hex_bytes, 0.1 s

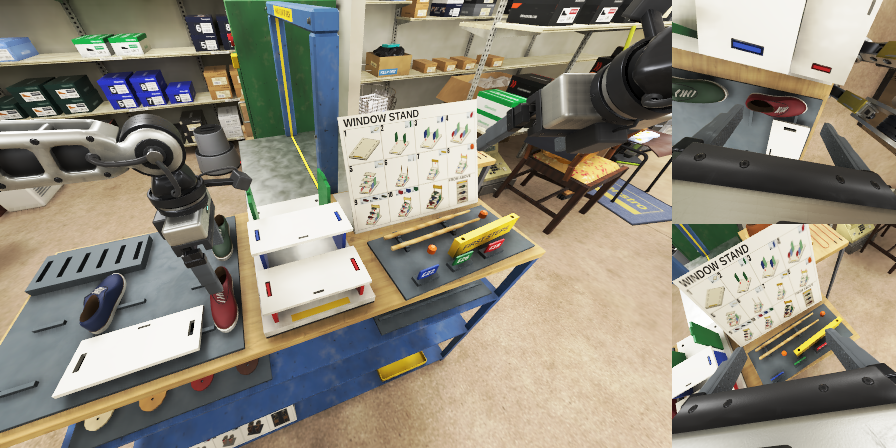R 282 160 343, 0 73 68, 100 0 0, 110. L -214 340 262, 3 100 -7, 34 -8 -94, 108. Base. Camera 1341, 0 69 72, 100 0 0

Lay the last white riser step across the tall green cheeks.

8008008008008008000006A88538717EC7FD800046800800800
